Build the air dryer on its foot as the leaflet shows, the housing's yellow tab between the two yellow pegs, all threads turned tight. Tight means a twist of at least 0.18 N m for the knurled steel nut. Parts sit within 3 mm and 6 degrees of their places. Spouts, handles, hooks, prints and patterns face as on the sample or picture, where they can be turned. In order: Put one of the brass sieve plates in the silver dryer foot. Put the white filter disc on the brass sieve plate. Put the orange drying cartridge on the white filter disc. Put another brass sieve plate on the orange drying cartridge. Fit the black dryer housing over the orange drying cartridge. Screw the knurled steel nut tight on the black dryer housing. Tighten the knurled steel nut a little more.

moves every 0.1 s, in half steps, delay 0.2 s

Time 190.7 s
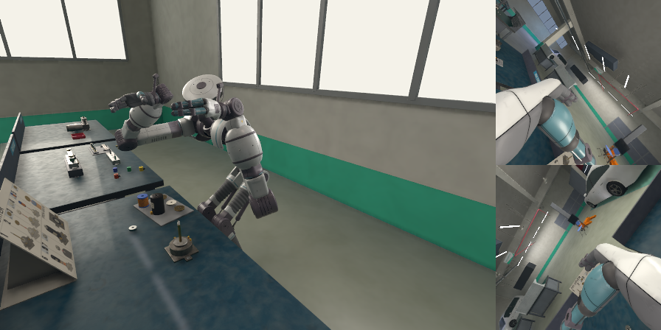C521 R368539542516508402403518486119t521486652i530630654m506630655e312607636 L439536475405503470470512595119t521513652i530370654m506370654e519646507

hold
R502496499e506506491 L500496500
R503488501e524524471 L501488502e493492500
R503476501e538530458 L503476501e487482498
R503466501e543522460 L503466501e487472498
R501456502e545508463 L503456501e488462500
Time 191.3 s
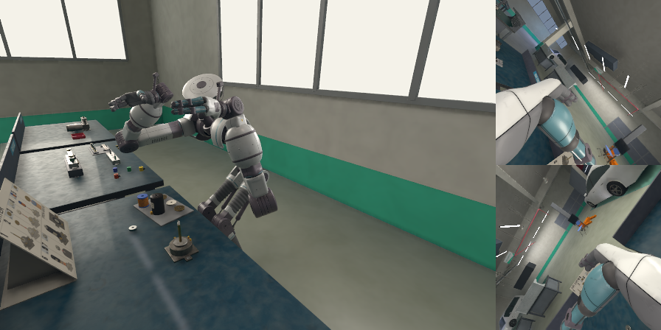C521 R368537542516508402403518486119t521486652i530630654m506630655e314609633 L439534476405503470470512595119t521513652i530370654m506370654e518645507

R501450502498500501500e545498463 L501448502e489454497
R502446499e545490463 L501446502500500500500e492450495
R499448498e541484468 L500448500e493452497
R502454499e535480476 L500454500e493458500
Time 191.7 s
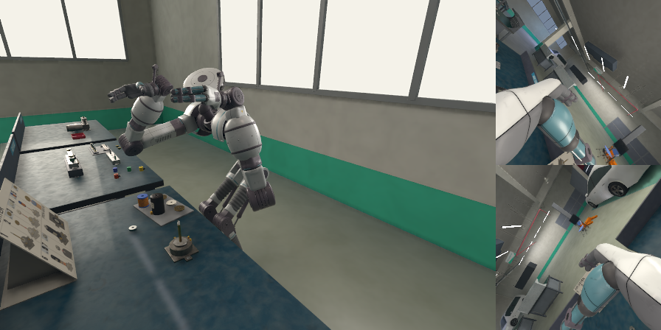C521 R369527543517508402403517485119t521486652i530630654m506630655e324611625 L439523476405503470470512595119t521513652i530370654m506370654e516637507

R503458501e529478482 L500458500e491462501
R500458500e529478482 L501458502e491462501
R500456500e531476481 L501456502498500501500e491460501
R500458500e528476485 L500458500e491462501
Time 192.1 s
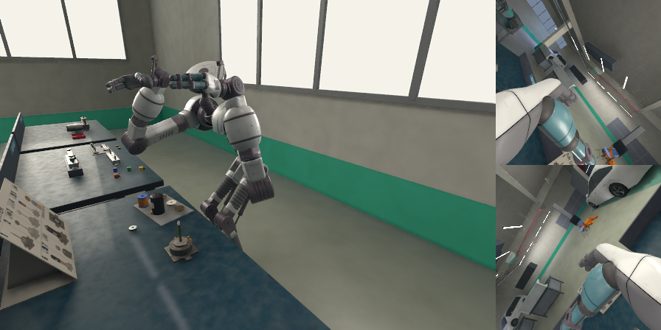C521 R369516542516508402403517485119t521486652i530630654m506630655e331607619 L439513476405503470470512595119t521513652i530370654m506370654e514627506

R500462500e526476489 L500462500e489466502
R500460500e528476488 L500460500e489462502
R500456500e529474487 L500458500e491460501
R503456501e529474487 L502456499e489460502
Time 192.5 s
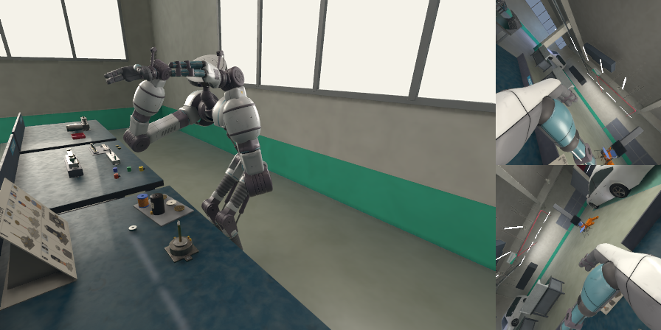C521 R369507542516508402403517485119t521486652i530630654m506630655e337602616 L439504476405502470471513595119t521513652i530370654m506370654e512619506

R503458501e532474487 L502456499e487460501
R502458499e533474489 L500458500e486462504
R499458498e536476490 L500458500e486462504
R500458500e541476487 L500456500e484460505
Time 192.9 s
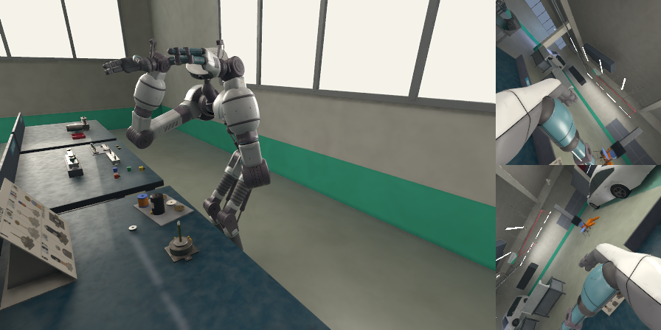C521 R369498543516508402403517485119t521486652i530630654m506630655e344596613 L440495476405502470470513595119t521513652i530370654m506370654e510610506

R500460500e548480487 L500460500e481464507
R499468498e550486490 L497468499e477472512
R498480497e552494496 L496478498e477482516
R495492496e553506491 L496492498502500499500e480492513
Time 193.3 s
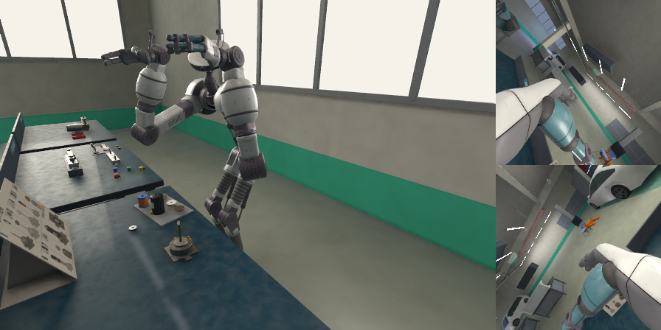C521 R369489543516508402403517485119t521486652i530630654m506630655e353590610 L439486476405502470470512595119t521513652i530370654m506370654e506602508

R496500498e543510486 L496500498e487498506
R498504497502500499500 Le493502500
R502498499
hold
